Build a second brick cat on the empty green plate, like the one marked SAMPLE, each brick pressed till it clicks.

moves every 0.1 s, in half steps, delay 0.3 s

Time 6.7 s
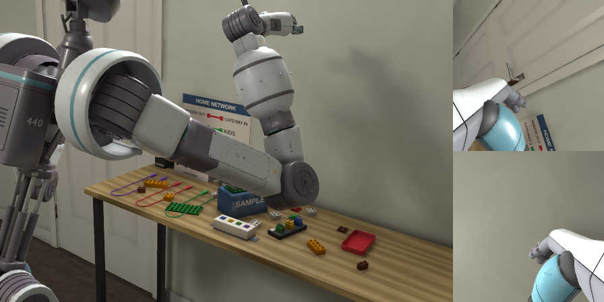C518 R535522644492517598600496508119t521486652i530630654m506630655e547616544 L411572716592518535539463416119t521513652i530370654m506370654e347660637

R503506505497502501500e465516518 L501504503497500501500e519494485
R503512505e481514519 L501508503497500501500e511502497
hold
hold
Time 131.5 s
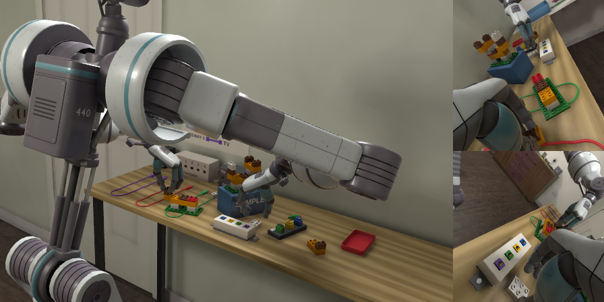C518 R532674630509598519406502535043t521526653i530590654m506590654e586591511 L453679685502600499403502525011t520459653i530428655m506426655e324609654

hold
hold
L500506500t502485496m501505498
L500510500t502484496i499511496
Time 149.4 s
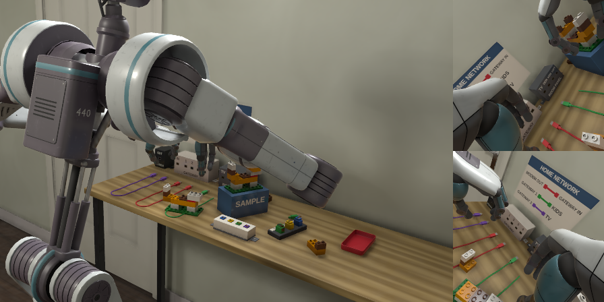C518 R487647664497600505518496598037t521529653i529587654m506587654e565613553 L447655703514594531413527459046t521475653i530409654m506409654e307604642

R594458534506486495500t500503500
R600478535506482494500t500503500i500497500
R604490537507478492500t500499500i500499500
R606498537509476492500t500501500e527470467
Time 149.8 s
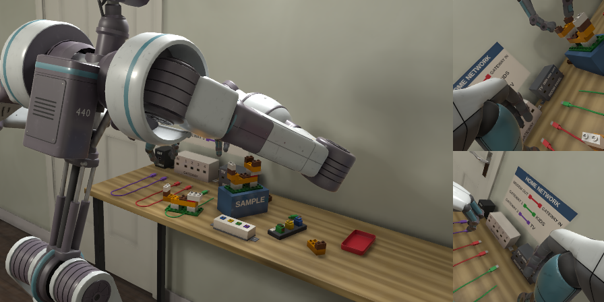C518 R502631670499600506513494599028t522533653i529582654m506582654e572602552 L447655703514594531413527459046t521475653i530409654m506409654e307604642

R606500537509476492500e524470470
R603508534509474492500t500501500e518476476
R598516535509472492500
R583538528507468492500
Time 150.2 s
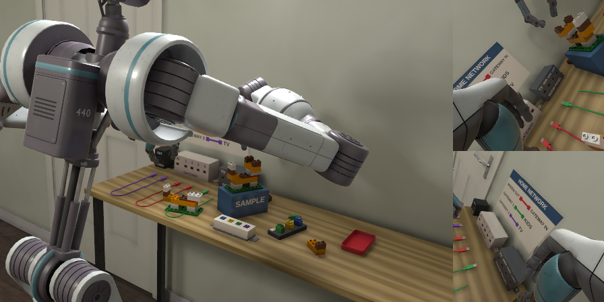C518 R524628678503599510497490599026t522534653i529580654m506581654e578595546 L447655703514594531413527459046t521475653i530409654m506409654e307604642

R564558522505466491500
R540578512503464490500
R519590506501462490500
R506596502501462490500
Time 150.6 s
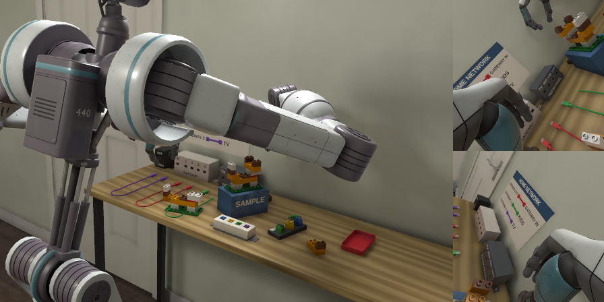C518 R543632685506598516476485596025t522535653i529580654m506581654e580591543 L447655703514594531413526459046t521475653i530409654m506409654e307604642

R502596501501464490500
R498598499499464491500e479530519
R500590500499466491500e478526523
R500576500500472492500
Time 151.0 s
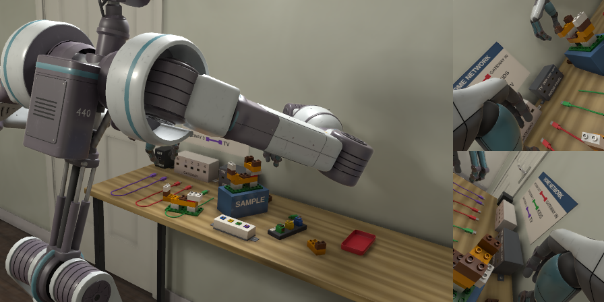C518 R549649687508598520451487586025t522535653i529580654m506581654e578596544 L447655703514594531413526459046t521475653i530409654m506409654e307604642

R499562497500478494500
R498544499499484496500
R498528499499488497500
R502514501
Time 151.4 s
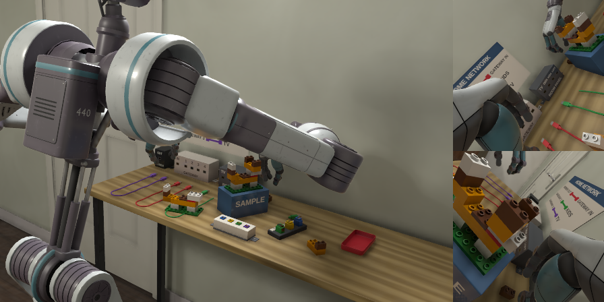C518 R549667687509597521431490572025t522535653i529580654m506581654e574602548 L447655703514594531413526459046t521475653i530409654m506409654e307604642

hold
R500502500
hold
hold
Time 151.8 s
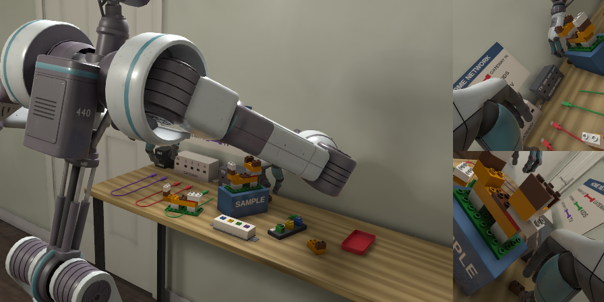C518 R549674687509597522425492565025t522535653i529580654m506581654e571605550 L447655703514594531413526459046t521475653i530409654m506409654e307604642

R499504504495500503500
R498508508488500505500
R497512516481498507500
R498516518477500507500
R495516517479500508500
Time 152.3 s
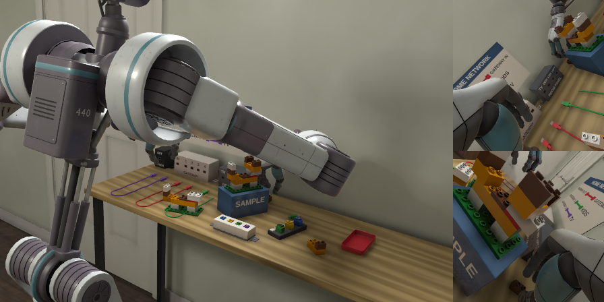C518 R549675688508598520425493566025t522535653i529580654m506581654e571605551 L447655703514594531413526459046t521475653i530409654m506409654e307604642

R496516513481500507500
R497518510488500505500
R499524504492500504500
R500528500
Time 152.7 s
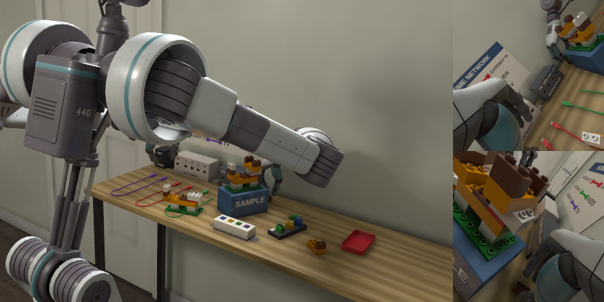C518 R548678690502600505425498566025t522535653i529580654m506580654e566604562 L447655703514594531413526459046t521475653i530409654m506409654e307604642

R499522502i500499500m500499500e494502506
R499514502t500504500i500496500m500496500
R500506500
Ri500496500m500496500
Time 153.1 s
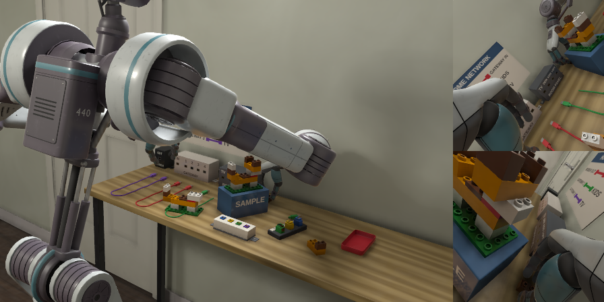C518 R548683691500600500425500566025t522535653i529580654m506580654e562605567 L447655703514594531413526459046t521475653i530409654m506409654e307604642

Rt499503500i500496500m500496500
Rt499503500i500496500m500496500
Rt500503500i500495500m500496500
Rt501500500i500499500m501500500
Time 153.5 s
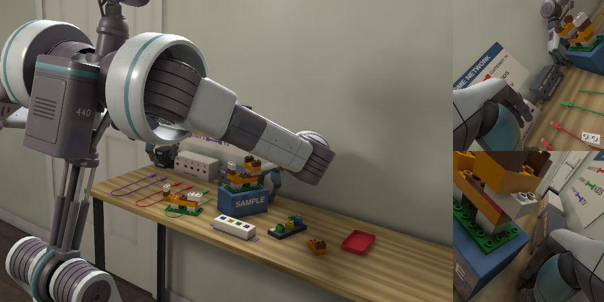C518 R547684691500600500425500566016t522539653i529576654m506576654e561605568 L447655703514594531413526459046t521475653i530409654m506409654e307604642

Rt501505498i500497498m500499499
Rt501511497i500494498m500498499
Rt501514496i500492497m500496498
R500498500 L501500498501498498500
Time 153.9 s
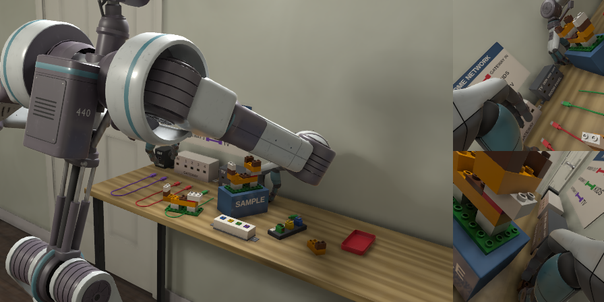C518 R547684691500600500425500566014t522539653i529573655m506574654e561605568 L447655703514594531413526459046t521475653i530409654m506409654e307604642

R500484500i500491497m500495498 L502504494499494497500
R506468495 L502508486499490496500
R524460478500504500500 L503512476498482493500
R543464455500510500500 L504516468496474492500
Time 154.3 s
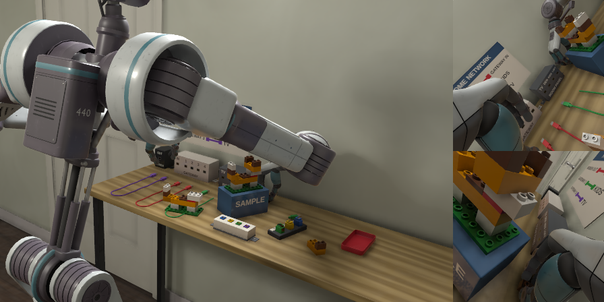C518 R547684691500600500425500566011t522542653i530573654m506573654e562605568 L447655703515594531413527458046t521475653i530409654m506409654e307604642

R562466436500514500500e551482424 L506522460493468489500
R571466428500516500500e553478416 L507520458493466487500
R571470421500516500500e549480409 L507522458495466488500
R564476415499516502500e545484403 L506524460495464490500
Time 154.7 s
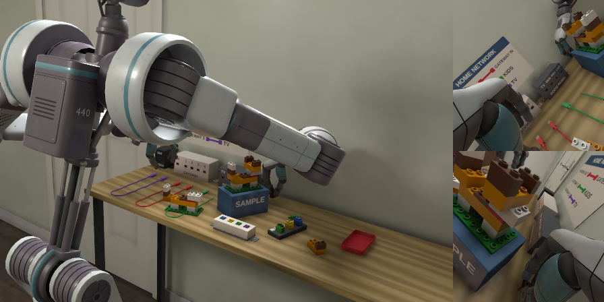C518 R553677685501600500428500569011t522541653i530572654m505573654e567603562 L447658698515594530422530446046t521475653i530409654m506409654e308613635

R557480411499518502500e540484397 L506524460495464490500
R553486405500518500500e535482394 L504522459495464490500
R545494401500518500500e528484391 L504522459495466490500
R540498397499518502500e524482390 L506518462495470490500
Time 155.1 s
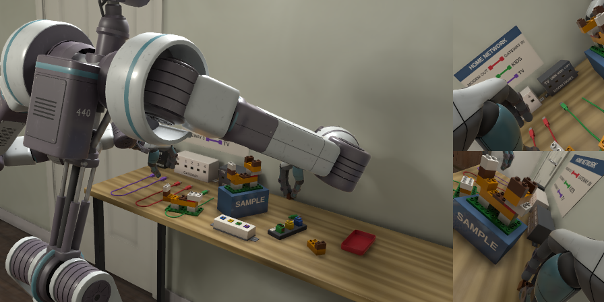C518 R567671668500600500437500577011t522541653i530572654m505573654e577599543 L449663689516594529440533427046t521475653i530409654m506409654e313631621

R533504395499518502500 L506518468494474492500
R525508393500518500500 L503516476495478494500
R517508392500518500500 L503510482497484495500
R511512392499516502500 L502506488499490497500
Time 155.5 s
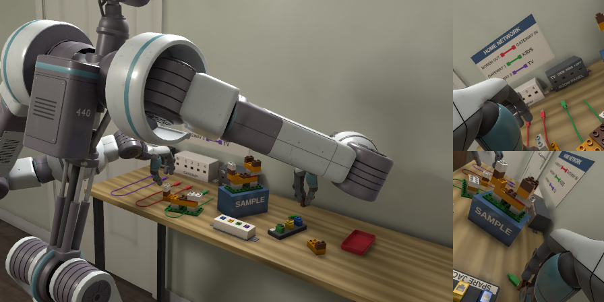C518 R577669648500600500448500585011t522541653i530572654m505573654e584595520 L449667681517594529461533414046t521475653i530409654m506409654e322646604

R502516398499514502500 L500504494500494500500
R498516407498514499500e496466413 L501502498
R493516420498512499500e495466427
R496512434499510502500
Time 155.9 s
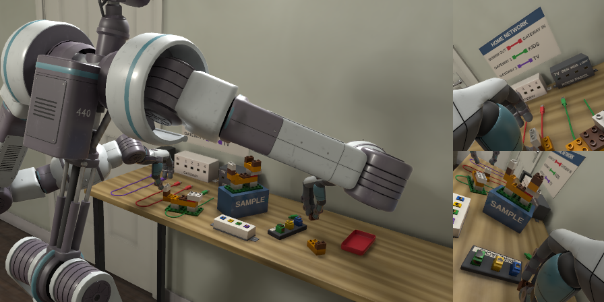C518 R580672625500600501459500591011t522541653i530572654m505573654e586590496 L450669678517594529471533410046t521475653i530409654m506409654e328653595

R496514451499508502500
R499506468
R498502485
hold
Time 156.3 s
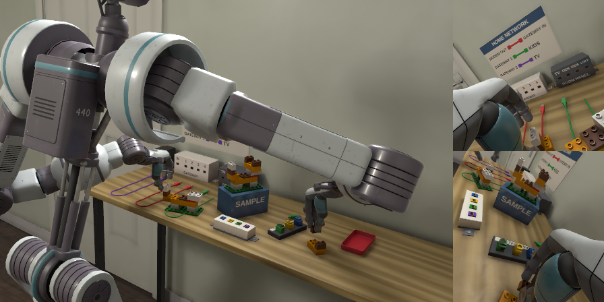C518 R579675609500600500467500594011t522541653i530572654m505573654e584584480 L450669678517594529472533410046t521475653i530409654m506409654e329653594

hold
hold
hold
R496506499498500499500 L503502505495500503500
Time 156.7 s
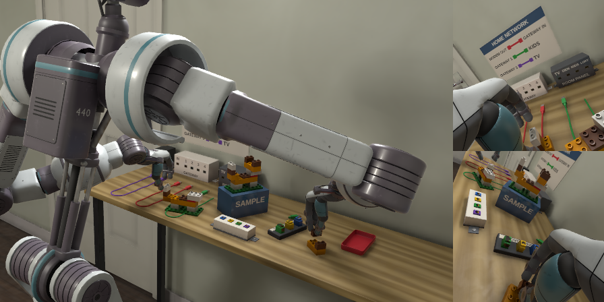C518 R579675606500600500468500595011t522541653i530572654m505573654e584582476 L450669678517594529472533410046t521475653i530409654m506409654e329653595

R490512497498498499500 L506504508490502505500
R488516498497498501500 L510508516484502510500e520498550
R490514497497498501500 L513512519479502512500
R494510498 L514512523474502515500
R498506499 L514510523474504515500
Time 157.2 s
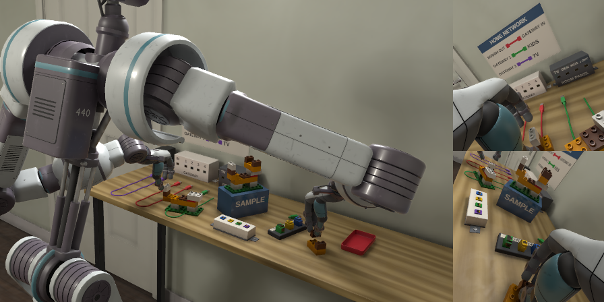C518 R578676606501600499467501594011t522541653i530572654m505573654e584583477 L450670678515595526471529409046t521475653i530409654m506409654e330653597

R500506500 L512510521477504514500
R501508498 L510514516481502513500
L506524508489500507500
L503538503495500503500
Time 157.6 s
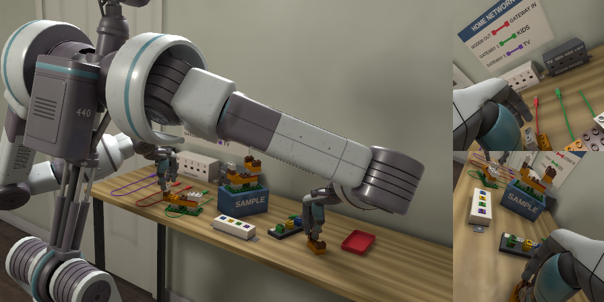C518 R576678606500600498466502594011t522541653i530572654m505573654e584584477 L453672682506599510467511406046t521475653i530409654m506409654e337653609

L500544500
L500540500t500498500i500501500m500501500
L500534500500500500500i500500501m499500500
L500528500t501494500i500502500m500501500
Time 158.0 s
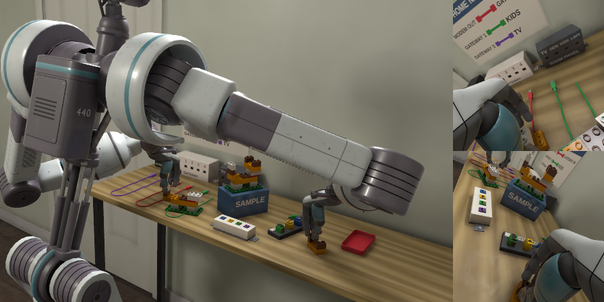C518 R576679606500600498466502594011t522541653i530572654m505573654e584584477 L454678684500600500466500406046t521475653i530409654m506409654e342653614

L500516500t500498500i500502500m500502500
L500508500t500497501i500505500m500504501
Lt500497500m500504500
Li500505500m500505500
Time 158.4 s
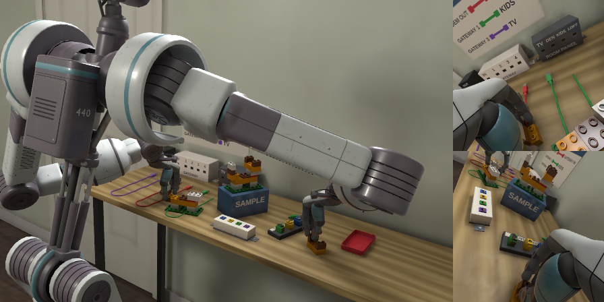C518 R576679606500600498466502594011t522541653i530572654m505573654e584584477 L454685684500600500466500406043t521473653i530409655m506410654e342654611

Lt500496500i500505500m500505500
Lt500497500i500505500m500505500
Lt500497500i500505500m500505500
Lt500499500i500501500m500501500
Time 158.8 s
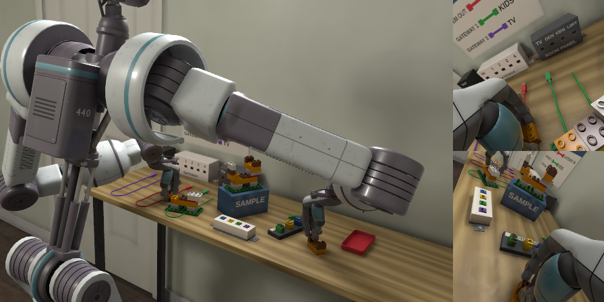C518 R576679606500600498466502594011t522541653i530572654m505573654e584584477 L454686683500600500466500406034t522469653i530415655m506414654e342655611

Lt500494499i500504499m500501499
Lt501488497i500507498m500502498
Rt500514496 Lt501485496i500508497m500504498
R500506500t500515496i500491497 Lt501487497
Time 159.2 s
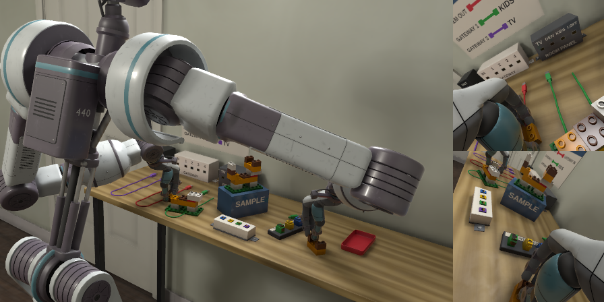C518 R576679606500600498466502594011t522541653i530572654m505573654e584584477 L454686684500600500466500406029t522468653i530418655m506418655e342655611

R500510500 Lt501487497i500510498m500505499
R502512501499500502500
R502514501499500504500
R501514503498500506500
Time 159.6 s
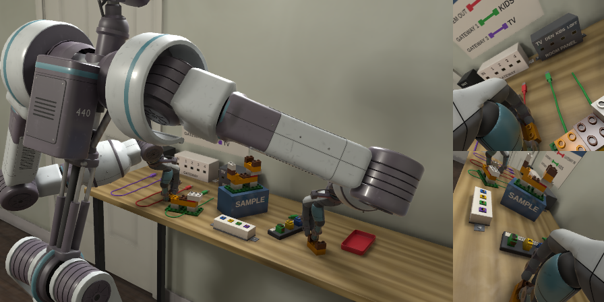C518 R576679606500600498466502594010t521542653i530572654m505573654e584584477 L454686684500600500466500406027t522466653i530419654m506418654e342655611

R502514501496500505500
R502514501
hold
R502514501499498502500
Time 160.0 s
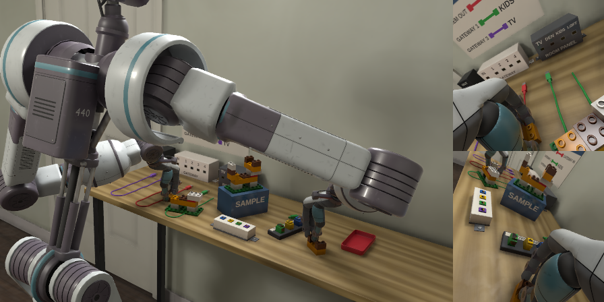C518 R577680606498600498466501594010t521542653i530572654m505573653e584585478 L454686683500600500466500406026t522466653i530419655m506419654e342654611

hold
hold
R500508500t500511497i499493498m501497500 L504482501
R500502500t500504499i500498499m500499500 L503464499e501492517
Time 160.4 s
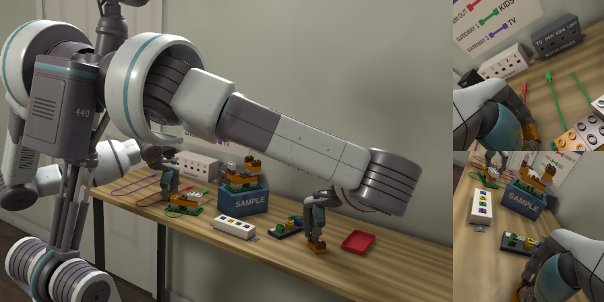C518 R577680606496600497466502594010t522542653i530572654m506573653e584586479 L454686683500600500466500406026t522466653i530419655m506419654e342655611

R500502500500500500500t500499500i501500500m500500499 L507446485
Ri501500500m500500499 L510438468500498500500
Rt500499500i500501500m500501500 L515434450502496501500
R500498500m500501500 L515436444501496503500
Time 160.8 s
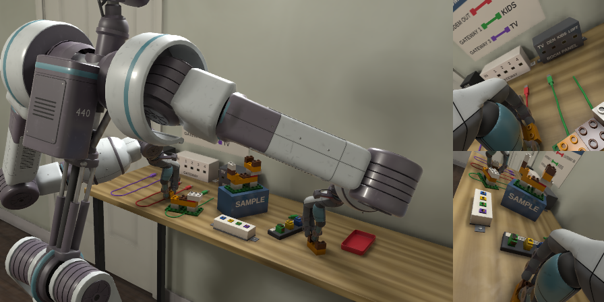C518 R577680606496600497466502594012t522541653i530573654m506573654e584585478 L454681683500600500466500406026t522466653i530419655m506419654e342654612

R500486500t500497500i499503500m500504500 L516458442499496502500
R500470500501500498500t500499500i500501500m500502500 L517486447499496502500
R500466494506500494500t500496500i500505500m500504500 L509510465
R499470483510500487500t500493500i500508500m500507501 L505520483
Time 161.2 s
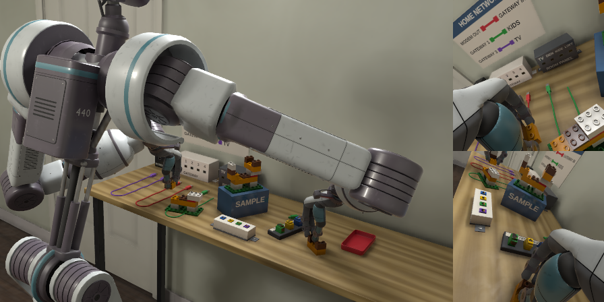C518 R577680606496600497466502594015t522539653i530575654m506575653e584585478 L457668673500600501468501405026t522466653i530419655m506419654e345655612

R500482475517502480500t500490500i500511500m500511501 L502516494
R498488472519502479500t500489500i500512500m500512501
R499494470516500482500t500489500i500512500m500512500
R501494471512500487500t500489500i500511500m500511500
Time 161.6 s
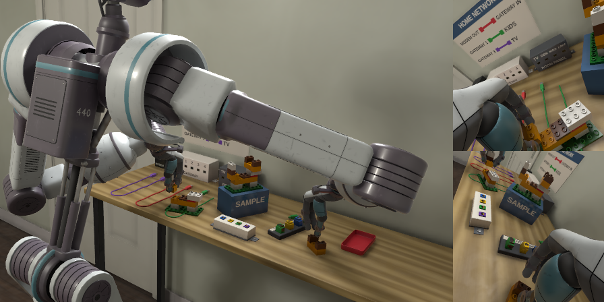C518 R577673604503600502466499594028t521533653i530581654m506581654e584581474 L459670667499600501470501405026t522466653i530419655m506419654e348658609

R502494473507500492500t500489500i500511500m500511500
R503494478t500488500i500511500m500511500
R502496486t500491500i500509500m500509500
R502500494
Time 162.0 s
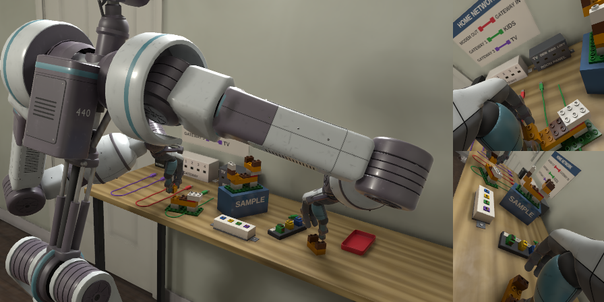C518 R578672598515598513466493594056t521520653i530596654m506597654e582576464 L459670667499600501470501405026t522466653i530419655m506419654e348658609

hold
Rt500499500
R499502502 L500502500
R503508505496500505500 L501506498501500498500
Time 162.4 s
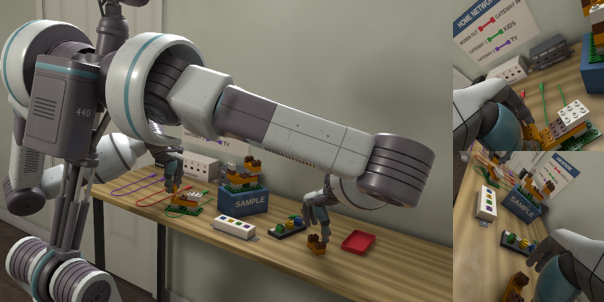C518 R578671596516598513466493594077t521510653i530607654m506607654e581573461 L459670667499600501470501405026t522466653i530419655m506419654e348658609

R503514509491500510500 L501512496499498496500
R505522516487500515500 L501516496499498496500e488500490
R506528523486500519500 L503514497499498496500
R507530519486500517500e509526545 L503510499
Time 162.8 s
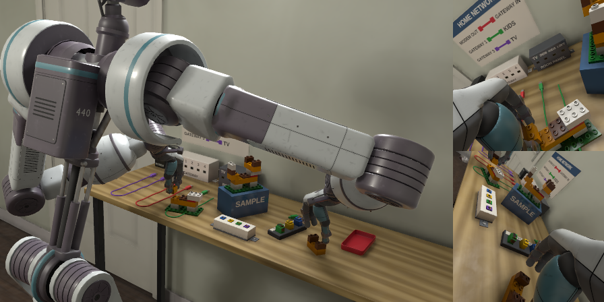C518 R578672596514598511466494594078t521509653i530607654m506607654e581574462 L459671667500600501470501405026t522466653i530419655m506419654e348658608

R504530514488500513500e508520536 L503508499
R502532507 L500506500
R499540502t500502500i500498500m500498500 L499508497
R500534500t500504500i500497500m500499500
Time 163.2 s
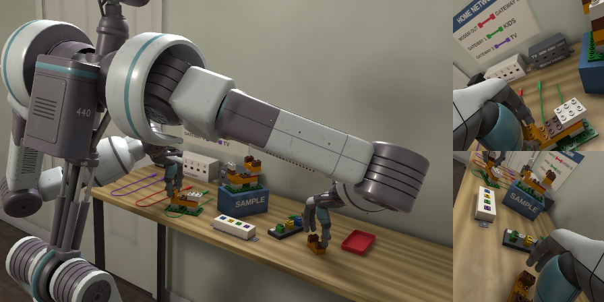C518 R579678600502600502466499594078t521509653i530607654m506607654e583579470 L460673666503600501471502404026t522466653i530419655m506419654e346658606

R500530500t500501500i500498500m500499500
R500518500t500504500i500496500m500496500
R500508500t500505500i500495500m500495500
Ri500495500m500495500 L500502500
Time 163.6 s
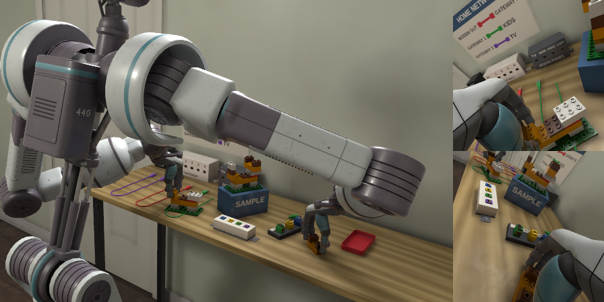C518 R579685600500600500466500594074t521511653i530605654m506606654e583583474 L459674666503600501471502404026t522466653i530419655m506419654e346658606

Rt500504500i500495500m500495500
Rt500504500i500495500m500495500
Rt500504500i500495500m500495500
Rt500499500i499500500m500499500
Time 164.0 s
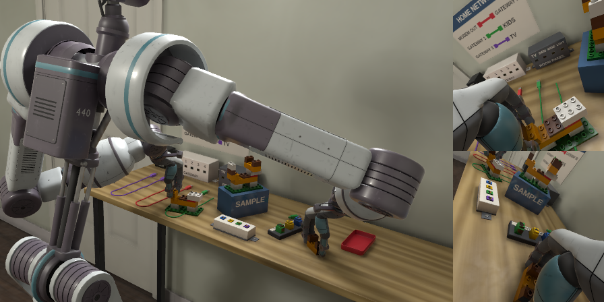C518 R579686600500600500467500594065t521515653i530600654m506601655e583584474 L459674666503600501471502404026t522466653i530419655m506419654e346658606

Rt500505500i500497500m500499500
Rt501511499i500494499m500498499
Rt501515498i500491499m500496499
Lt502485497i499511497
Rt500515498i500490499m500494499 L500506500t502485496i499511496m501505498
L500508500t502484496
L502510501501500503500
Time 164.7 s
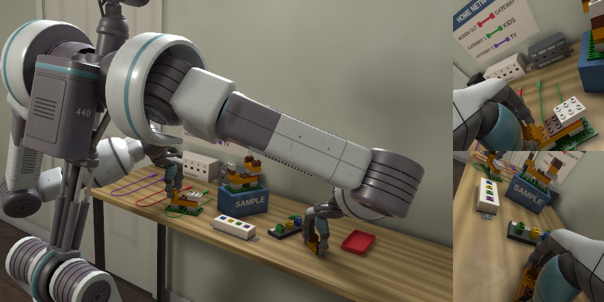C518 R579686600500600500467500594059t522518653i530597654m506598654e583584474 L459674666503600501471502404026t522466653i530419655m506419654e346658606

L502512501501500504500
L502512501502500507500
L503510499
L502510501501500504500
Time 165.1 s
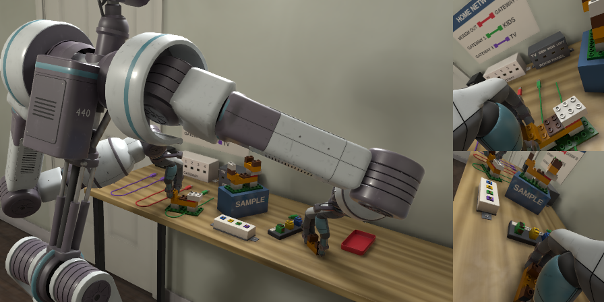C518 R579686600501600500467500594059t521518653i530597654m506597654e583584474 L459675666502600501471502404026t522466653i529420654m506419654e346658606

hold
hold
R499484502 L500506500t502488497i500508498m500504499
R496466501500502500500 L500502500t501496499i500503499m500501499
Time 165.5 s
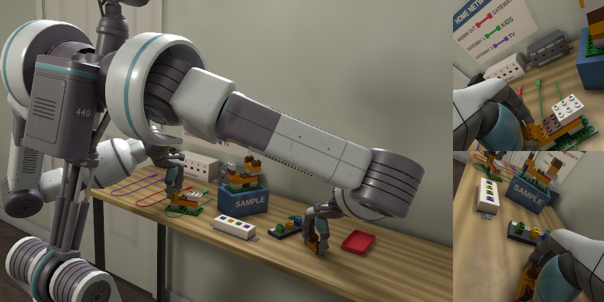C518 R579686600501600500467500594059t521518653i530597654m506597654e583584474 L460675666499600502471502404026t521466653i529419654m506419654e348658606

R473454498500504500500 L500500500t500501500i500499500m500499500
R445454493499506502500
R423450491499508502500 Lt500501500m500499500
R411446489500510500500 L500498500i500499500m500499500
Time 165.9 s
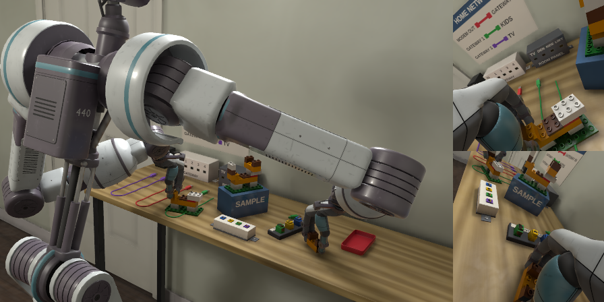C518 R578683600501600500467500594059t521518653i530597654m506597654e583583473 L460675666499600502471502404027t521466653i529419654m506418654e348658607

R405446489500512500500 L500486500t500503500i500497500m500497500
R405448489500512500500 L498468499t500505500i500495500m500496500
R406448492499512502500 L497450501t500504500i500497500
R403448495499512502500 L497440501503500499500t500501500
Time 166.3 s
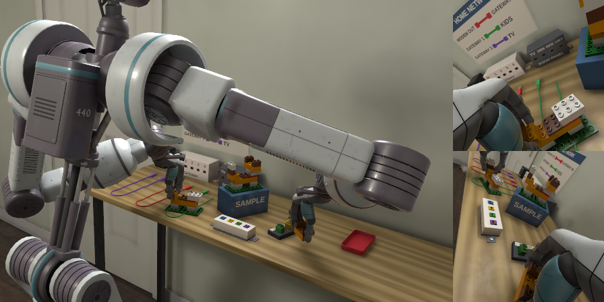C518 R564673599500600500472500596059t521518653i530597654m506597654e583578468 L460675666499600502471502404030t521468653i529417654m506417654e348658607

R400456505499512502500e503512516 L490440505507500498500t500503500i500496500m500496500e497490524
R399464515500514500500e504530533 L476446511513500498500t500506500i500493500m500493500
R399474529500516500500e504554556 L456462520522500496500t500510500i500490500m500490500
R398484539499516502500e502574574 L440478525527500494500t500511500i500489500m500489500
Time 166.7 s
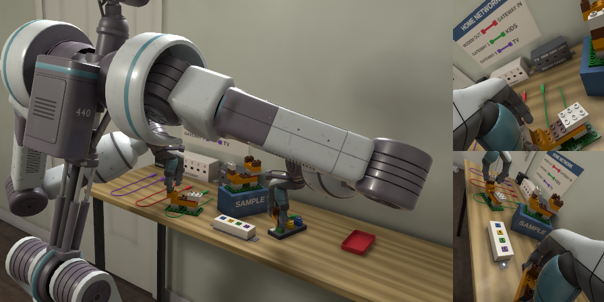C518 R545662597500600500481500598059t521518653i530597654m506597654e582577465 L459666666499600503471503404038t521472653i530413654m506413654e350658609

R399492548499516502500t502514499e496588593 L425488531530500492500t500510500i500491500m500491500
R404498554498516499500e490596606 L417492537528500492500i500494500
R406500559499516497500e480596617 L411492544521500494500
R407504563500516500500e470596623 L408498547511502497500
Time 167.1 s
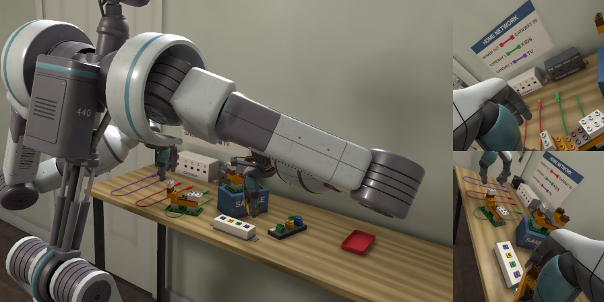C518 R524656602500600500492500600059t521518653i530597654m506597654e583586476 L451657670502599517471517406058t521481653i530403654m506402654e339653610

R415506570500516500500e461590626 L407500549
R422510576499516497500e454584628 L407502549502500501500
R431512585501514498500e448572626 L414500547
R440516590501514498500e444560619 L422500541
